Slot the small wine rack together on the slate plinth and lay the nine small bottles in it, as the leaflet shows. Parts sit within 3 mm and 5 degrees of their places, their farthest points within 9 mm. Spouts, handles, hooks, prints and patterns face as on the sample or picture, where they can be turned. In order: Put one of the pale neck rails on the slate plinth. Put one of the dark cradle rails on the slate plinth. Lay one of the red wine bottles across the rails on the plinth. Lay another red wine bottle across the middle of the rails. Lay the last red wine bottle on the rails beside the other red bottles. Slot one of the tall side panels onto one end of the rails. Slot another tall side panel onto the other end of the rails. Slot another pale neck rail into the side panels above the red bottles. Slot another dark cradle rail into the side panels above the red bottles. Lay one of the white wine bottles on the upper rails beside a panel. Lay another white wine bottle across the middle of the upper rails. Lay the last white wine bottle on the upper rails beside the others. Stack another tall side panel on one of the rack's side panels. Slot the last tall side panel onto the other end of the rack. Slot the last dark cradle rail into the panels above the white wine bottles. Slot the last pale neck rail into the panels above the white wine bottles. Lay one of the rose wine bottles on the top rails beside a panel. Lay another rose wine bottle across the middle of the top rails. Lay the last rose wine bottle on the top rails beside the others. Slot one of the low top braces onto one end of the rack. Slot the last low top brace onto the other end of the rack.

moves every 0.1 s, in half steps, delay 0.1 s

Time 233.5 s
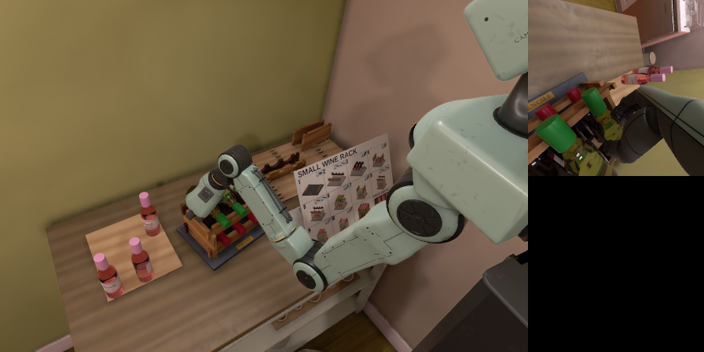C544 R463711434489578562434541437039t520527649i531586650m509585650r486552567e541697373

R499502502t500499500i500501500m500501500
hold
Ri500501500m500501500
Rt500501500i500501500m500501500
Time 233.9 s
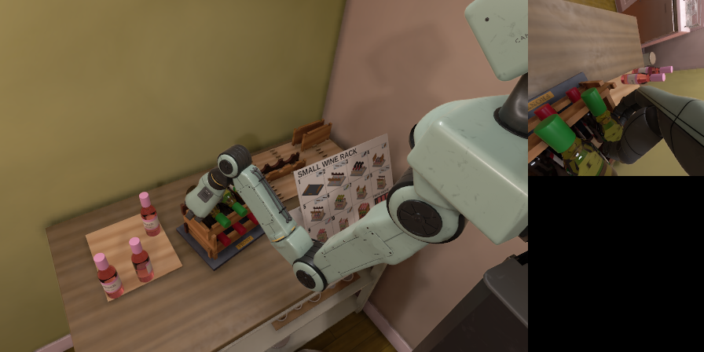C544 R463711434489578562435541437043t520525649i531587650m509587650r486552567e541697373

Rt500498500i500503500m500503500
Rt500493500i500506500m500507500r500498504
Rt500493500m500506500r500497507
Rt500496500i500503500m500503500r500497508
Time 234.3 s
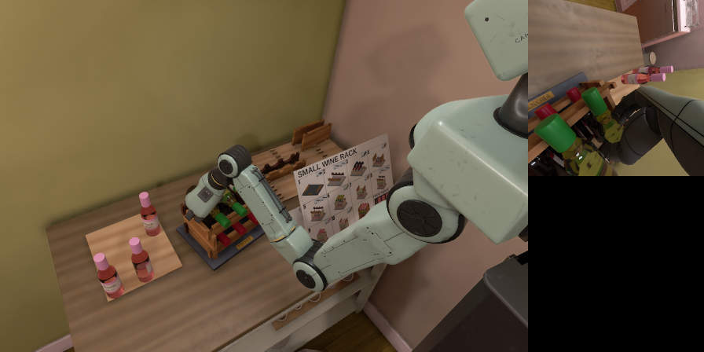C544 R463711434489578562435541437052t520521649i531592650m509592650r486551569e541697373

Rt499500500i499500500r500498508
Rt500501500m500499500
R501498498i500499500r500500504
R502488489t500501500
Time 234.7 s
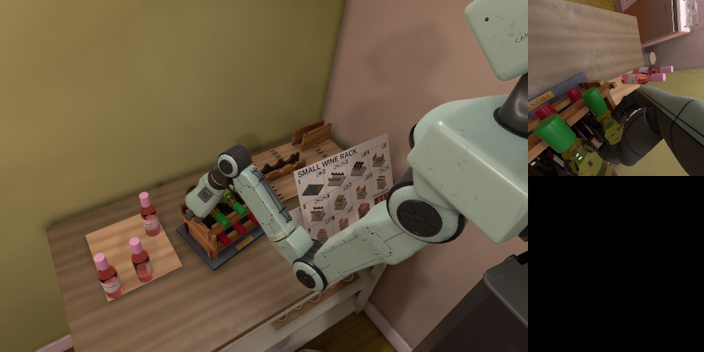C544 R463711434489578562435541436055t520519649i530593650m509593650r486548578e541697373

R504474481t500502500i500499500m500498500
R506464473t500505500i500496500m500495500
R508460474496502502500t500508500i500492500m500492500
R507456493493510507500t500511500i500490500m500490500
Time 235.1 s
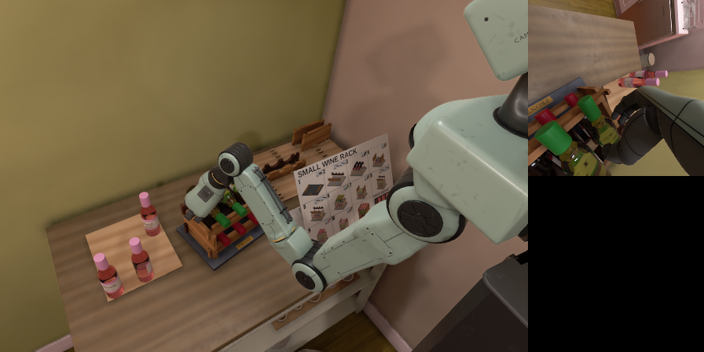C544 R464705429489578562434541436049t520522649i531590650m509590650r486549580e540697372

R508454517489520509500t500511500i500489500m500489500
R512456540487526513500t500509500i500495500m500495500
R516458555485526514500t500503500i500495500m500495500
R518458563485526514500t500499500i500499500m500499500
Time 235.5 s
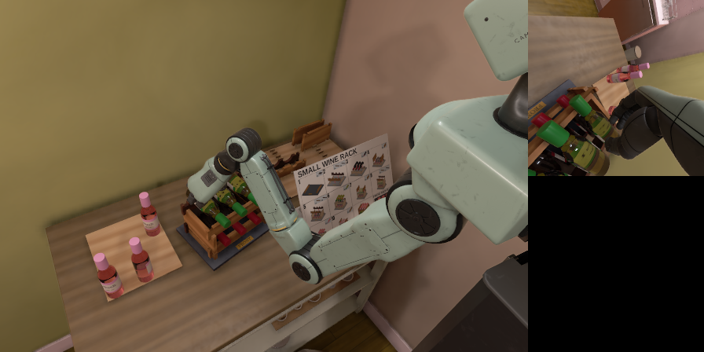C544 R466695434491582556422529445026t520534649i531580650m509579650r486549580e539695377

R521460565485528514500t500505499i499496500m499496499r500500499
R523462569487528515500t500501500i500499500m500499500r500500501
R524460572487528515500t500503499m500498499r501500500
R524462572487526515500t500507498i500496499m500496499r500500498
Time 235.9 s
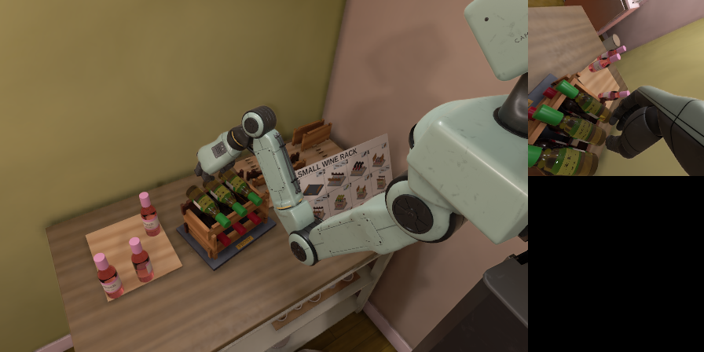C544 R471687449492587548409514460021t520536648i530577650m508576650r486548580e539691388

R524462572488526514500t499500500i500499500m500500501r500499500
R525462573488528514500m500501501r500500501
R525462573489528517500
R528462572489526517500t500498501
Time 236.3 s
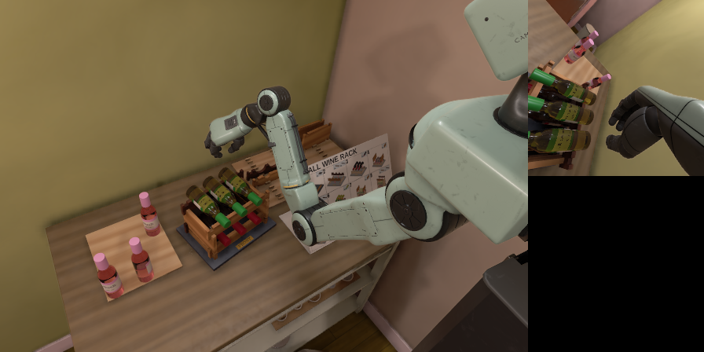C544 R477678465491591541402500480019t519537648i531575650m508576650r487548580e540686399

R529462571489526517500i500501500
R528462570489526517500
R527464567489524517500
R525470556490520515500
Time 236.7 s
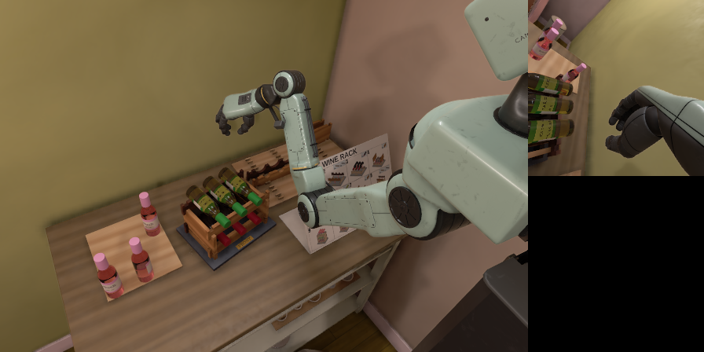C544 R483670480487593533401486500021t519536649i531576650m508576650r487548580e544680409

R520474545492518512500
R512482532495514507500
R508488520497508505500
R503494509
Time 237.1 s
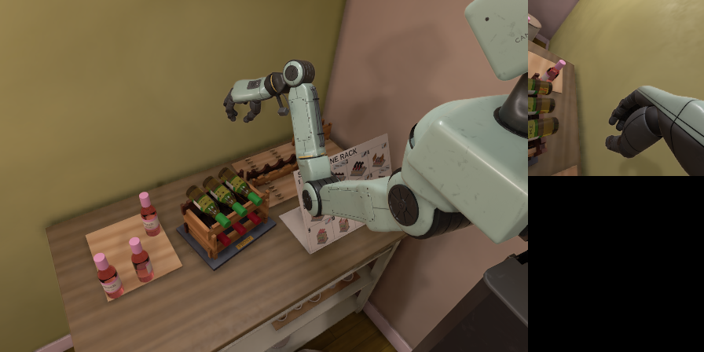C544 R486665489483594529403479513021t519536649i531576650m508576650r487548580e547676415

hold
R500500500
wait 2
B498500501
B492500503
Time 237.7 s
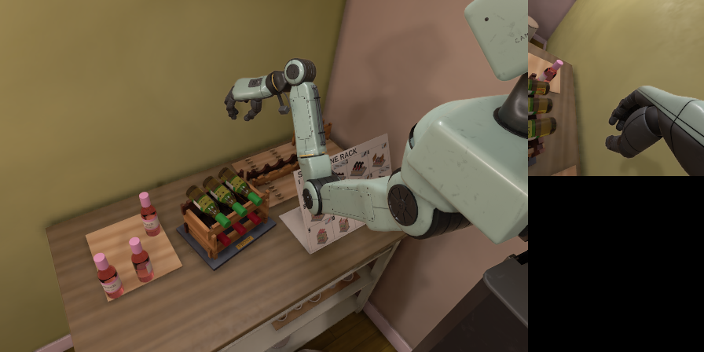C544 R487664490483594529403478514021t519536649i531576650m508576650r487548580e547675416

B484500507
B475500510
B466500513
B459499517
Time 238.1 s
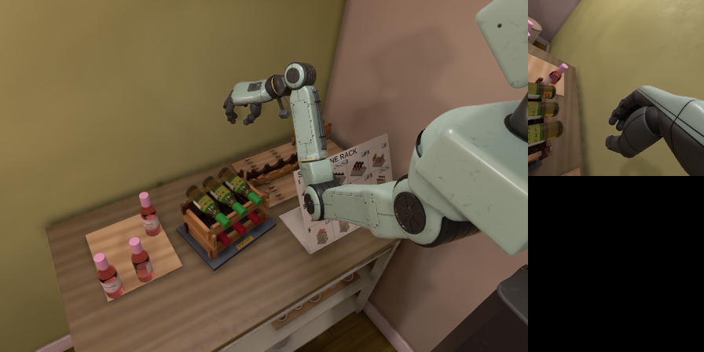C544 R486665483482594529403478512021t519536649i531576650m508576650r487548580e548675409

B454499520
B449499520
B444499520
B441499522
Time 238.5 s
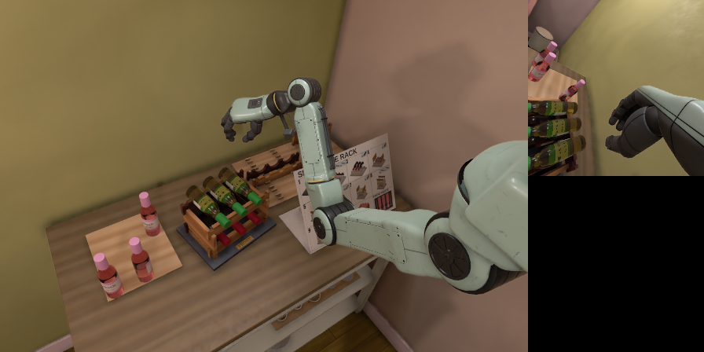C544 R487665459481594528403478506021t519536649i531576650m508576650r487548580e553675389

R501498496 B440499523
B440499524
B442499524
B444499523
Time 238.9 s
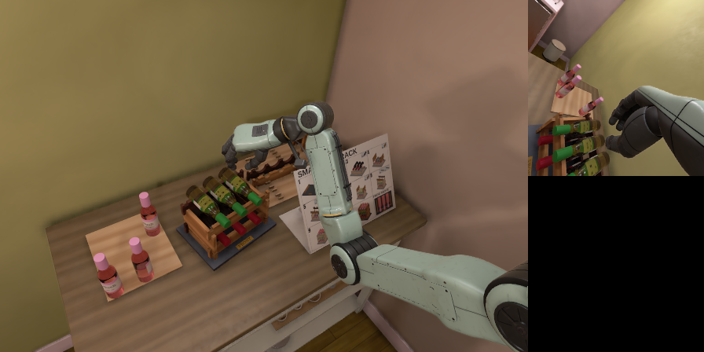C544 R490664428479594527402478500021t519536649i531576650m508576650r487548580e561675363

B448499521
B453499519
R503500503 B458499516
B465499513
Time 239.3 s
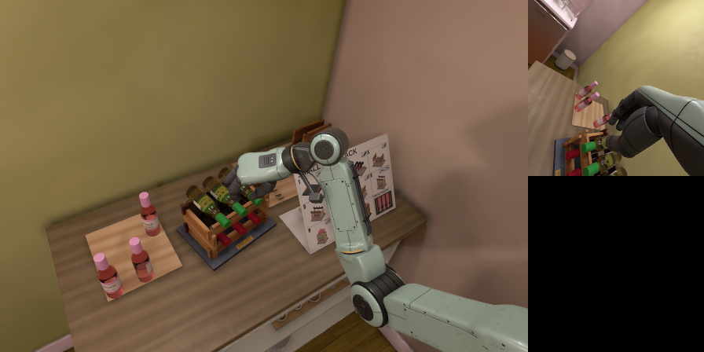C544 R494664400477594525403478493021t519536649i531576650m508576650r487548580e569675341

R498502504 B473499510
B481500506
B490500502
B497500500
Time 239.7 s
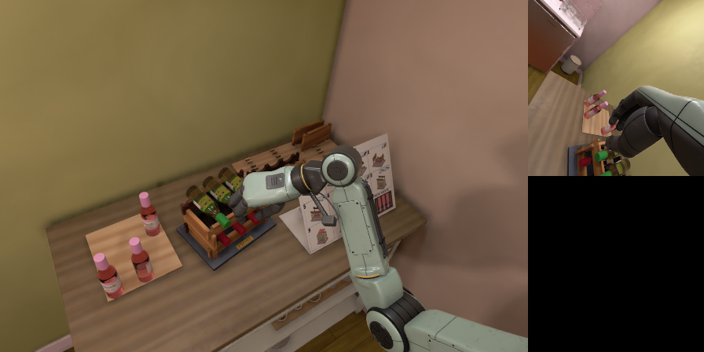C544 R498664386476594525403478490021t519536649i531576650m508576650r487548580e575675329

B500500494
B500500486
B499500477
R504498499 B499500469
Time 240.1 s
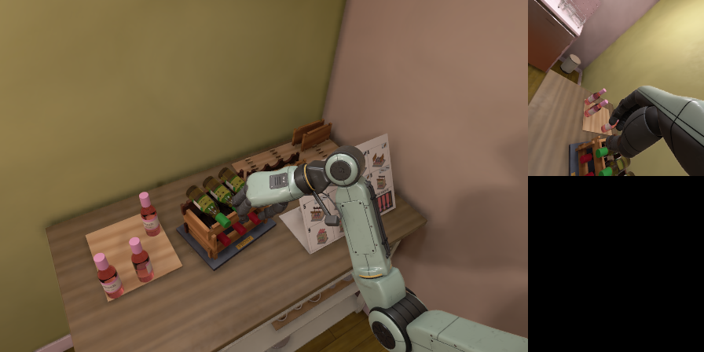C544 R501665389477594525403478492021t519536649i531576650m508576650r487548580e577675329

B499500462
R503500503 B498500456
R500502503500502500500 B498500450
B498500445
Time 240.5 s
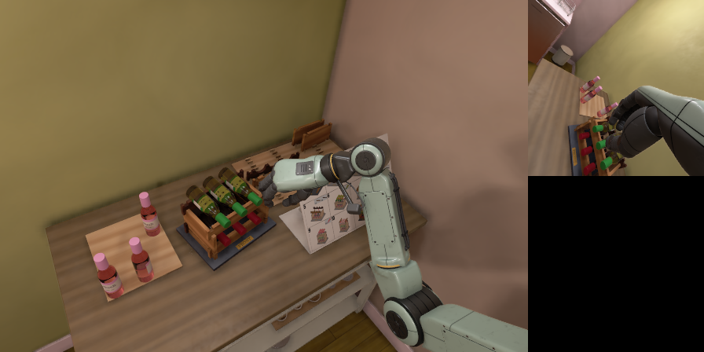C544 R518665401480594527402478503021t519536649i531576650m508576650r487548580e586675334

R501498498 B498500441
R503498500 B498500438
B498500436
B498500435
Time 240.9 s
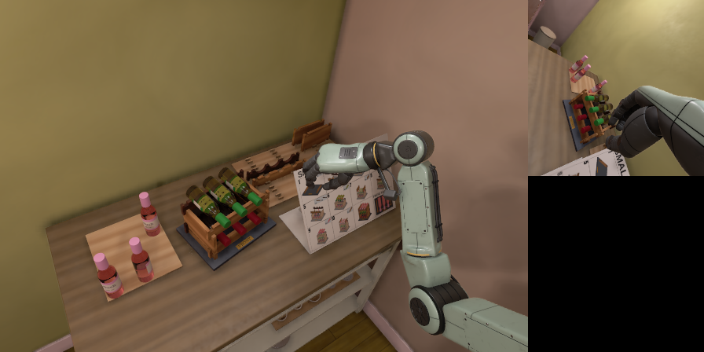C544 R547664418485594531405478521021t519536649i531576650m508576650r487548580e602675339

R500500500 B498500435
B498500437
B497500439
B497500442
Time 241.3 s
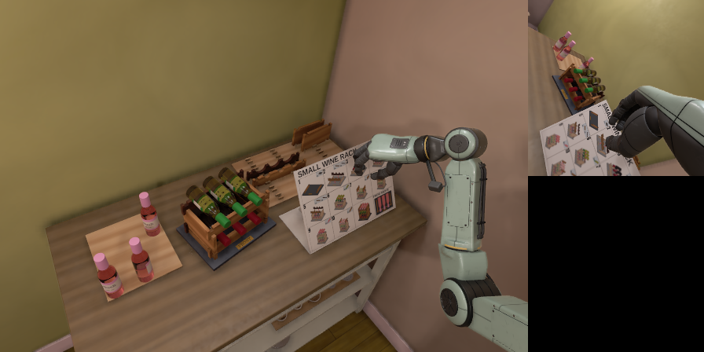C544 R582665430492594533411478540021t519536649i531576650m508576650r487548580e620675342

B498500446
B499500451
B499500456
B499500463
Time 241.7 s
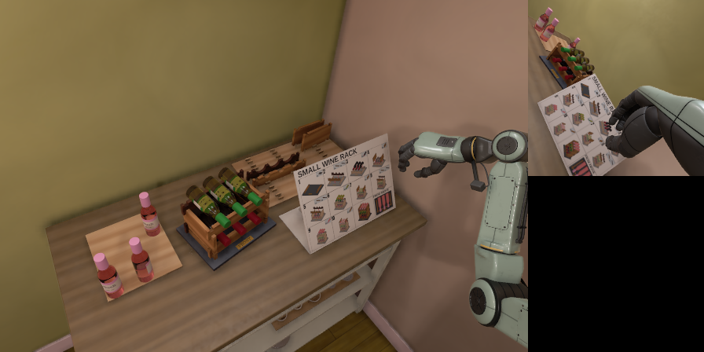C544 R614664434497594534419478554021t519536649i531576650m508576650r487548580e636675341

R498500500 B499500470
B499500478
R496500500 B499500485
R494500500
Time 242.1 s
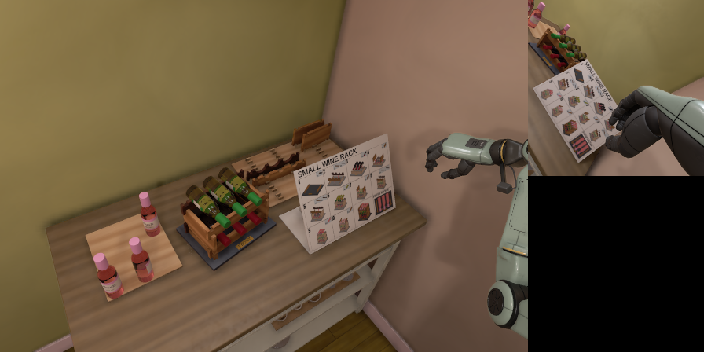C544 R632664434501594534425478562021t519536649i531576650m508576650r487548580e645675339

hold
hold
hold
hold
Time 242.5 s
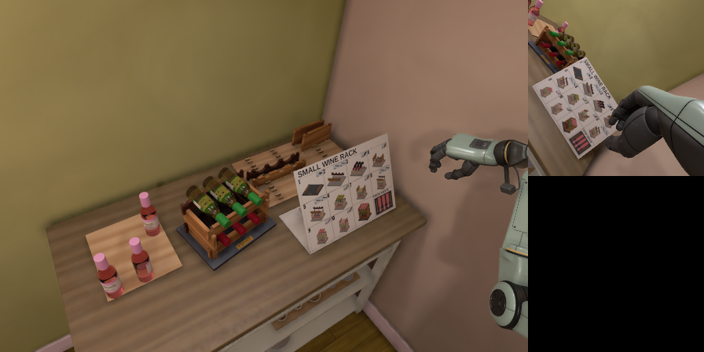C544 R633665434501594534425478563021t519536649i531576650m508576650r487548580e645676339

hold
B503500501
B509500505
B517500510
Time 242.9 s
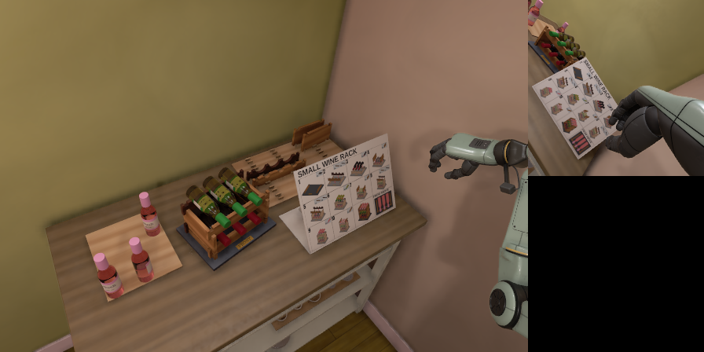C544 R633664435501594534425478563021t519536649i531576650m508576650r487548580e645676339

B525500515
B533501519
B539501522
R498502504 B544501524
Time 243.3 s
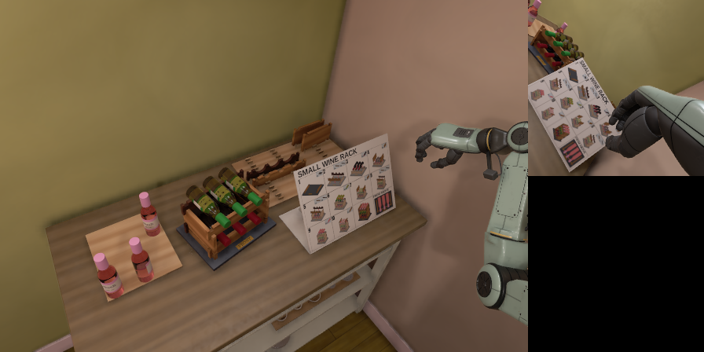C544 R624664447499594534422478559021t519536649i531576650m508576650r487548580e642676350

R498500502 B549501526
B554502530
B557502532
B559502531
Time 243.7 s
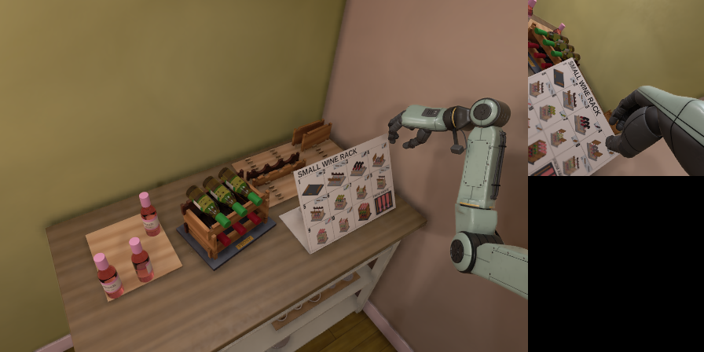C544 R609664469496594534417478552021t519536649i531576650m508576650r487548580e635676373

R498502502 B561502531
B561502533
B560502533
B559502532
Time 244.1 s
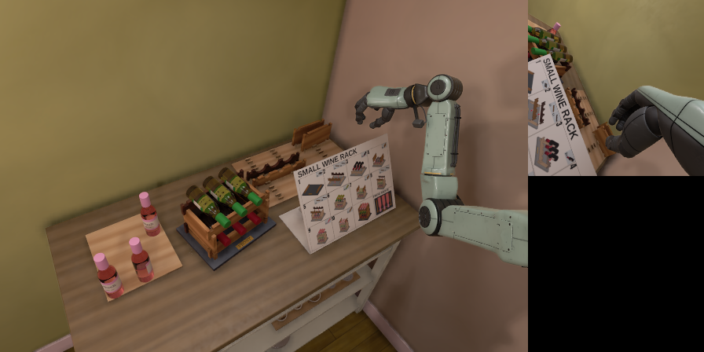C544 R588665493493594533412478543021t519536649i531576650m508576650r487548580e624676400

B556502530
B552501528
B548501525
B543501524
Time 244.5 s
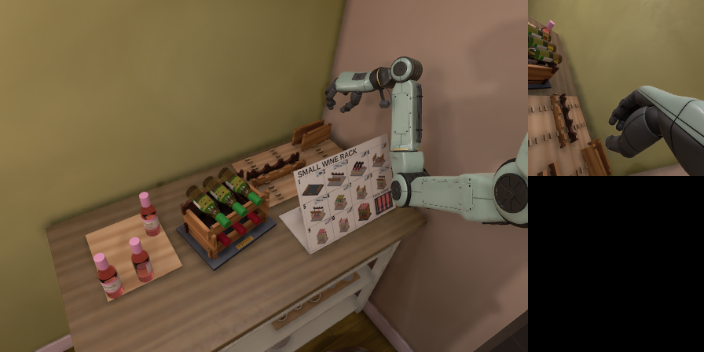C544 R567665513490594532409478535021t519536649i531576650m508576650r487548580e612676424

R502498496 B537501521
B530501516
R503498497 B523501512
B515500507
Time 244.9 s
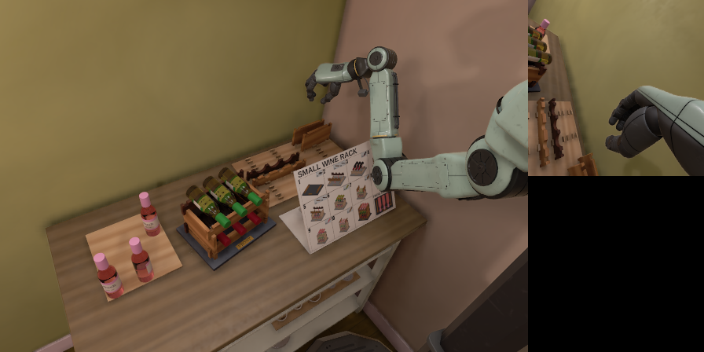C544 R552665524488594532407478529021t519536649i531576650m508576650r487548580e602676440

B507500503
hold
hold
hold
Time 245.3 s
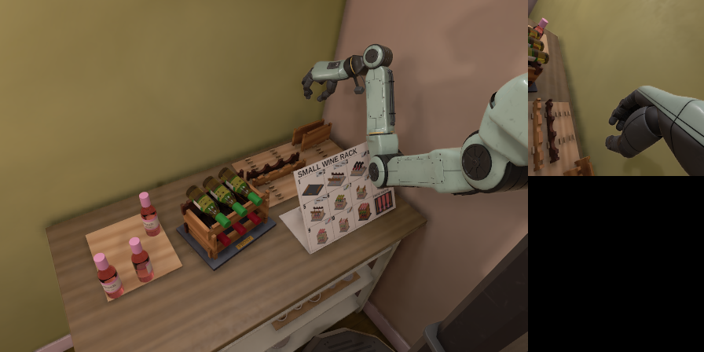C544 R551665526488594532407478528021t519536649i531576650m508576650r487548580e600676443

hold
hold
hold
hold
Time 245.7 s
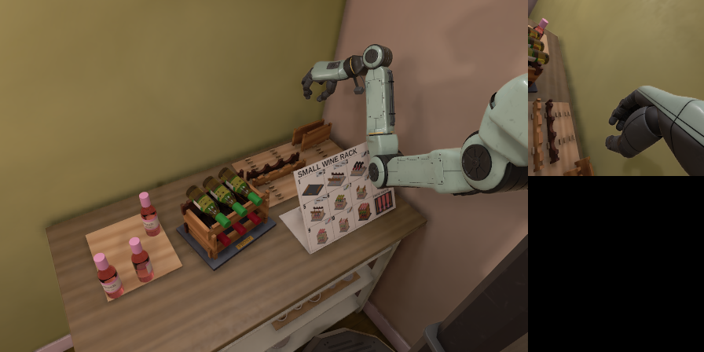C544 R550665526488594532407478528021t519536649i531576650m508576650r487548580e599676443

hold
E510497
E534491
E562484
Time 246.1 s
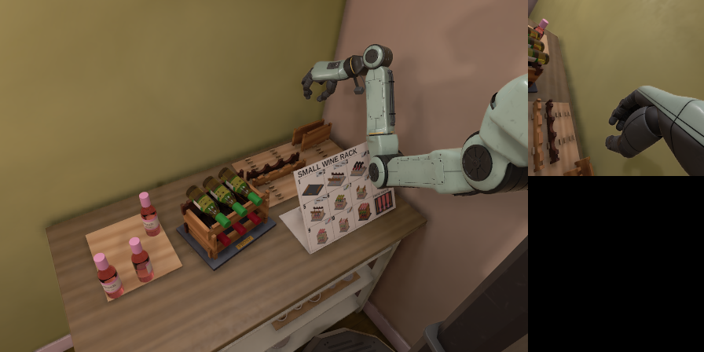C544 R550665526488594532407478528021t519536649i531576650m508576650r487548580e599676443

E579479
E574481
E549487
hold
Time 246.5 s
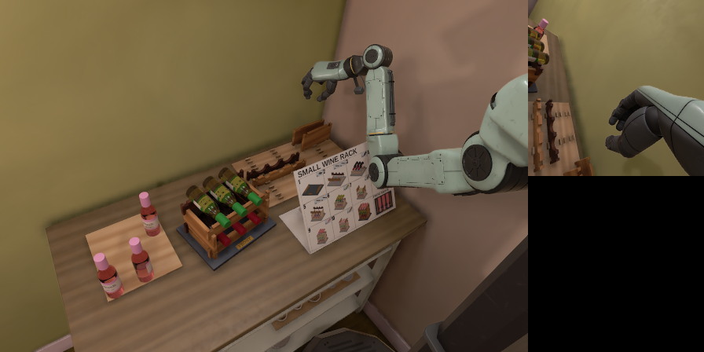C544 R550665526488594532407478528021t519536649i531576650m508576650r487548580e599676443

hold
hold
hold
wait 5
R501514513499506499500
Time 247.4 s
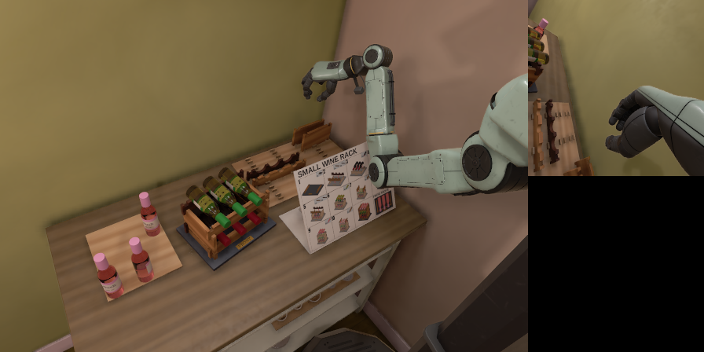C544 R550665526488594532407478528021t519536649i531576650m508576650r487548580e599676443

R501528528496512498500
R502546544495518497500
R505560560495522497500
R505572568495526497500
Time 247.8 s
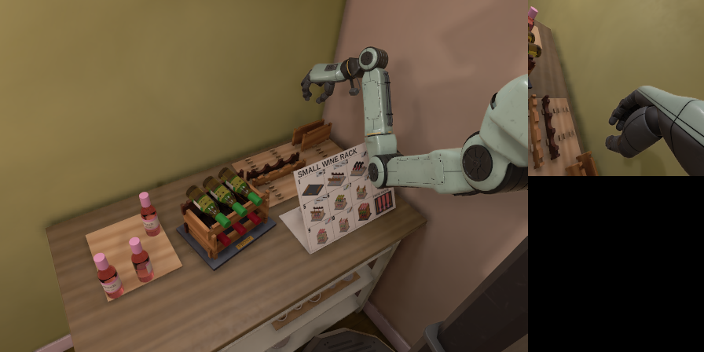C544 R551671532492595530409481537021t519536649i531576650m508576650r487548580e599675443

R506574573495530494500
R506576573495532494500
R506578573496532496500
R506580570497530494500
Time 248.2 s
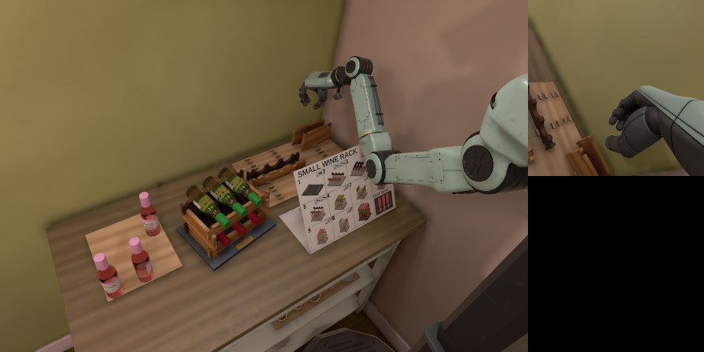C544 R553687547501597525419487557021t519536649i531576650m508576650r487548580e597673445

R508578568497530494500
R508574563499528496500
R507570556500526497500
R505566544500524497500
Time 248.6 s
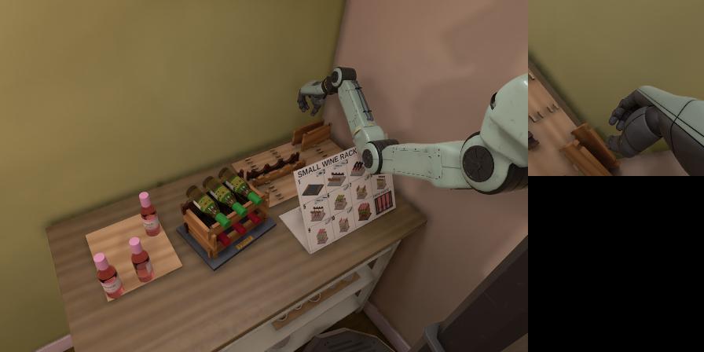C544 R554705562510598519433492574021t519536649i531576650m508576650r487548580e593667450

R504560534502520496500
R502548520503514497500
R500536508
R500522503
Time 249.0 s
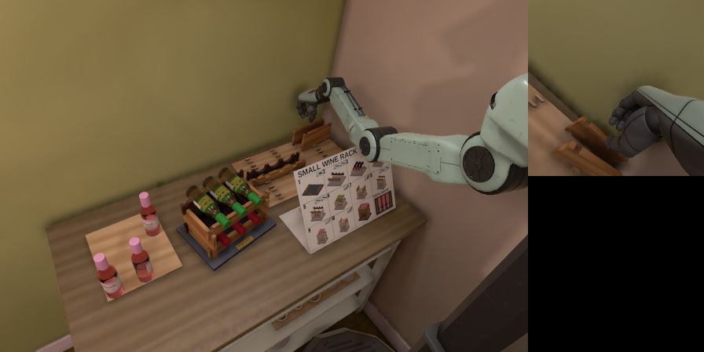C544 R556718570515597516445494583021t519536649i531576650m508576650r487548580e591660455

hold
R501502499
hold
R500500500
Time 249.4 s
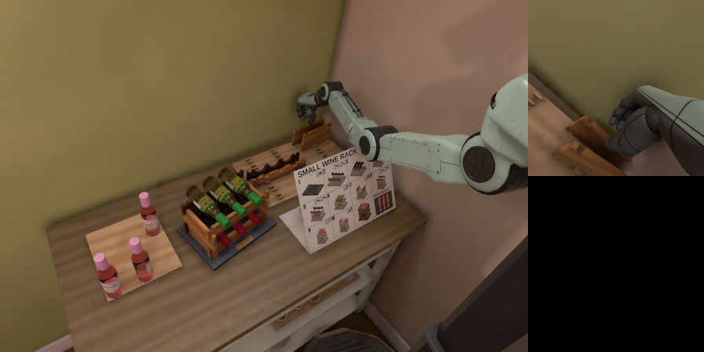C544 R556721570515597517445494583021t519536649i531576650m508576650r487548580e590660455

hold
hold
R500508500
R501522501t500501500i500499500m500499500
R501532501
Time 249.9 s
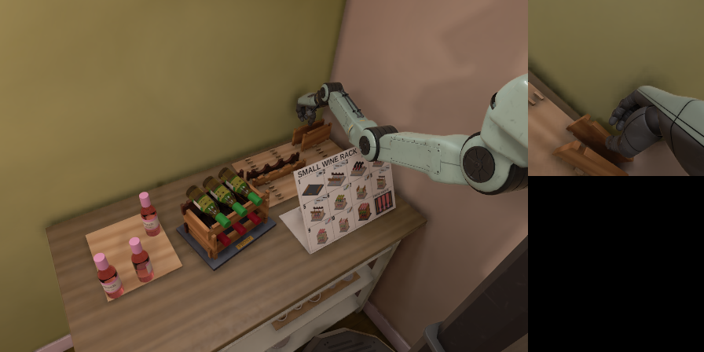C544 R556722570515597517445494583021t519536649i531576650m508576650r487548580e590659455

R501534501
R500528500
R500522500
R500516500
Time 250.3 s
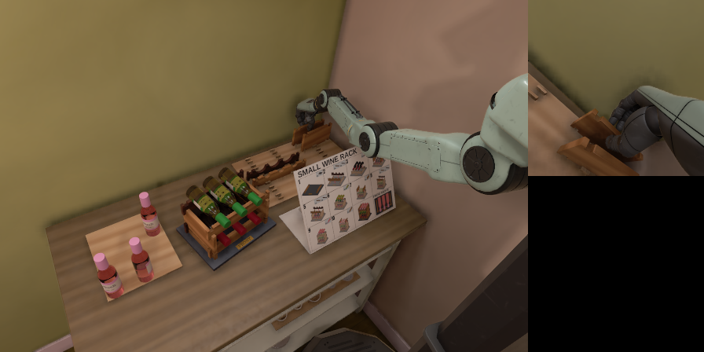C544 R556729571515597517445494583019t519537649i531575650m508575650r487548580e590657457

hold
hold
Rt500503500i500499500m500497500
R500500497t500506500i500496500m500494500
Ri500496500
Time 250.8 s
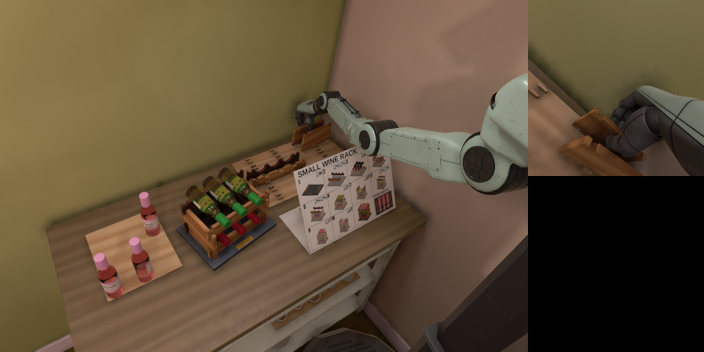C544 R556731571515597517445494583018t519537649i531575650m508575650r487548580e590656457

R500500500t500506500i500495500m500494500
Rt500501499i500495500m500499499
Ri500495500
Rt500507498i500498499m500496498r500500499
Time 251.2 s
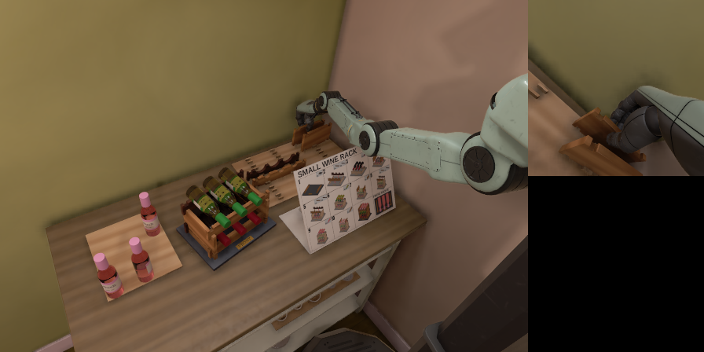C544 R556731571515597517445494583009t519542649i531570650m508570651r487548580e590656457

Rt502518495i499495498m499491497r500500497
Rt503527491i498492496m499488495r500500496
Rt503527490i498489496m499486494
R500496500r500500496
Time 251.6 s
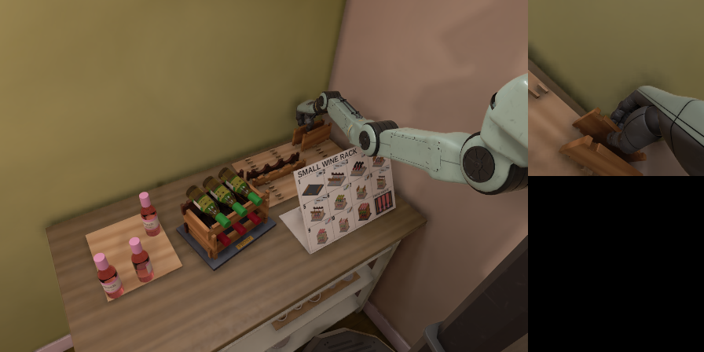C544 R556731570515597517445494583006t520544649i531569650m508569650r487549578e590656457

R500482500
R500466500r500500497
R500452500r500500497
R500444500
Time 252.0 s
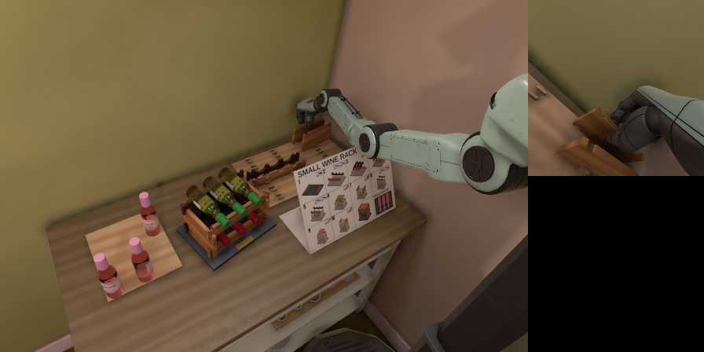C544 R556727570515597517445494583006t520544649i531569650m509569650r487549574e590658456

R500454500m498486493r500501497
R500470500
R500486500r500501497
R500494500
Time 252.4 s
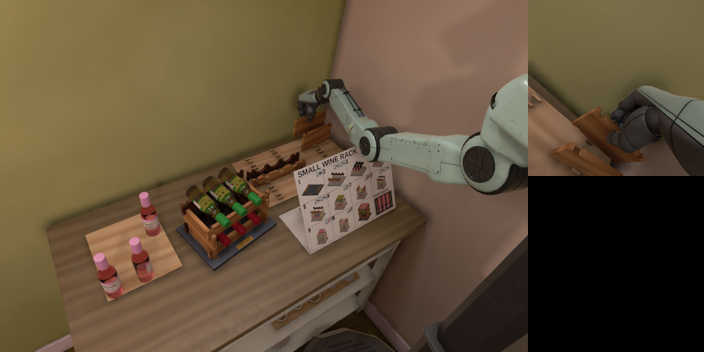C544 R556718570515597518445493583006t520544649i531569650m508569650r487549570e591660455

R500498500r499501498
hold
hold
R492486494500496500500
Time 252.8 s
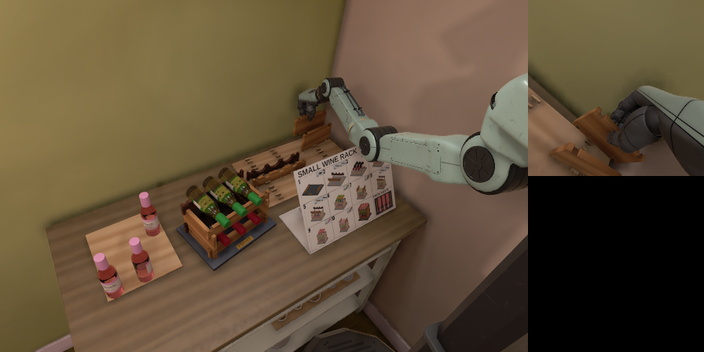C544 R556717571515597517445494583006t520544649i531569650m508569650r486551568e591660455

R481472485500490500500
R463464468500482500500
R446460452497474500500
R434460441497470500500
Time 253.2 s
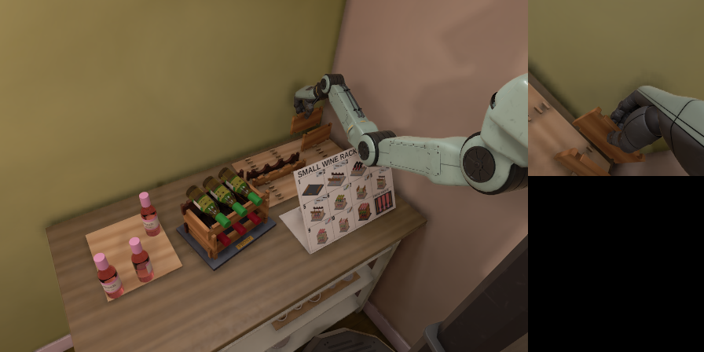C544 R550711566513597519437494577006t520544649i531569650m508569650r486551568e590662453

R426460435500470500500
R424464431499472499500
R424464431497472500500
R426468429497472500500
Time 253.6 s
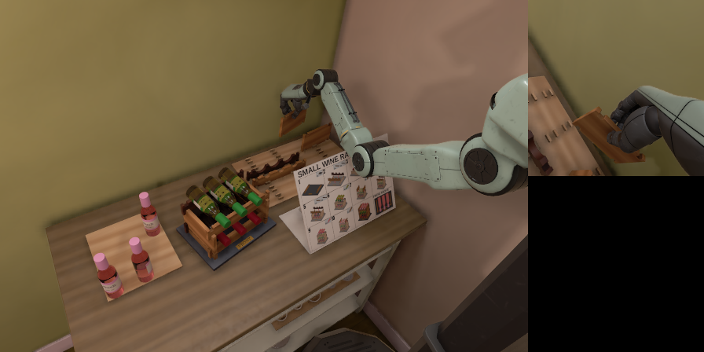C544 R533702551509597521421494561006t520544649i531569650m508569650r486551568e586668447

R427468428499472501500
R428468425499472501500
R428468425497474500500
R429468424497474500500
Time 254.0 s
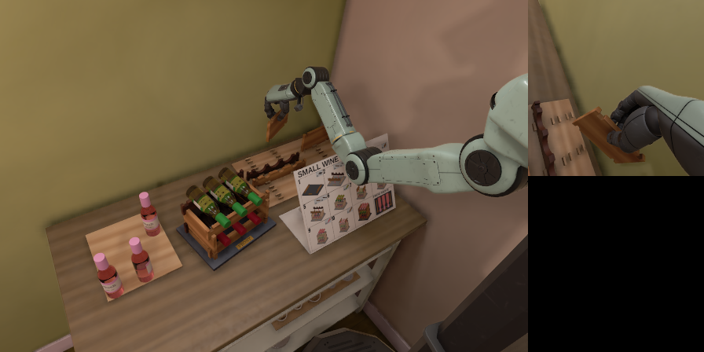C544 R517695535504597522410494543006t520544649i531569650m508569650r486551568e580671442

R429468424499474501500
R432470424500474500500
R433470423499474499500
R434472420497474500500
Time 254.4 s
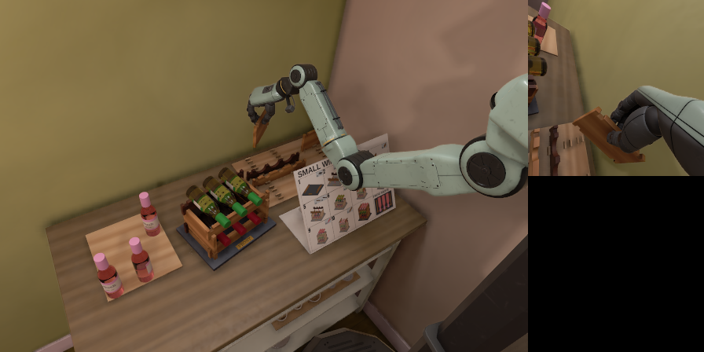C544 R502689518500597523403494524006t520544649i531569650m508569650r486551568e574672438

R435472419499474501500
R437472417499472501500
R439474417500472500500
R441478416500474500500t502525491m499485493r500501500
